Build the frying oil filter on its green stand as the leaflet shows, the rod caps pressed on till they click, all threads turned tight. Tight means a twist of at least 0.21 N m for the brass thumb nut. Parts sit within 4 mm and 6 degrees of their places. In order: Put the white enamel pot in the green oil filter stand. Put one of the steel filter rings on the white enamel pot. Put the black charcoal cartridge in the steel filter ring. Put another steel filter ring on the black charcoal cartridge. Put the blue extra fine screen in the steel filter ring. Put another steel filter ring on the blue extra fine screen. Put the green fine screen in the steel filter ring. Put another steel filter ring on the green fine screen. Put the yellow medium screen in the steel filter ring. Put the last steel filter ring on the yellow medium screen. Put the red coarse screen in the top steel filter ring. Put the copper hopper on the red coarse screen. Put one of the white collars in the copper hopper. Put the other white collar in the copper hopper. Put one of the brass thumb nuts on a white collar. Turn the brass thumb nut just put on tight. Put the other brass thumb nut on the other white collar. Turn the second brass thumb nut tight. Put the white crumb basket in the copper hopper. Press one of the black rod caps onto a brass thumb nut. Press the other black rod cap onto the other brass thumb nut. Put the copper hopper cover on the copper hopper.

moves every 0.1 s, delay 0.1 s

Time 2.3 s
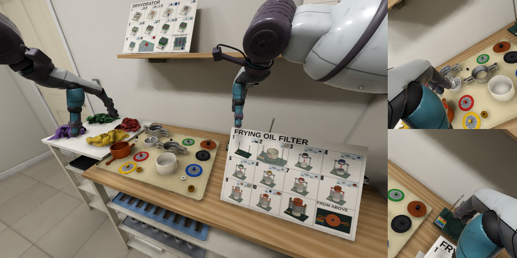C528 R542543360500600500524500597119t521486652i530630654m506630655e635509278 L422544350501600501476501403119t521514652i530370654m506370654e335544262

R500501500e501486497 Le506513506
Re501485496 L499500499e505508502
Re500485496 Le505505500
Re500486496 Le505503498
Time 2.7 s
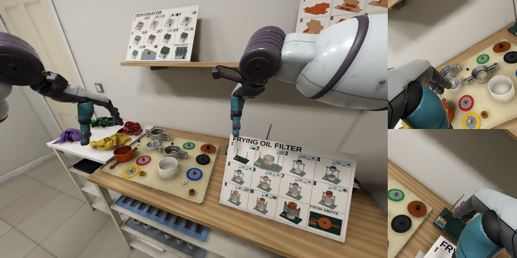C528 R543554364500600500524500597119t521486652i530630654m506630655e636513280 L422556354501600500476501403119t521514652i530370654m506370654e338563268

Re499484495 Le505500496
Re499481494 Le505498494
Re498480493 Le504497493
Re498482493 Le504496492
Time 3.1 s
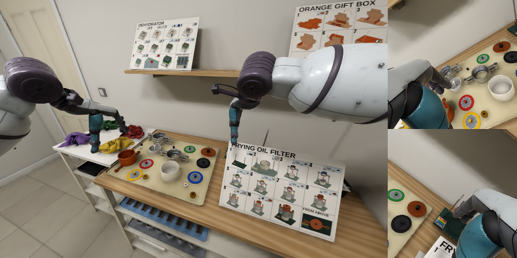C528 R544564368500600500524500597119t521486652i530630654m506630655e637518283 L423566358501600500476500403119t521514652i530370654m506370654e341573271

Re497482493 Le504495491
Re496480492 L500498500e504494490
R500499500e495483492 Le503494491
Re496486493 Le503495492
